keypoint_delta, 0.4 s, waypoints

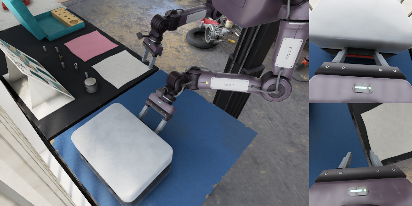R -14 699 881, -26 95 -16, -51 0 86, 56. L -5 694 482, -53 66 -54, -72 0 70, 80. Base. Camera 820, 2 75 66, 100 -3 0

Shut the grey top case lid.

R500500500 L501521500511504494492504513 B500500500
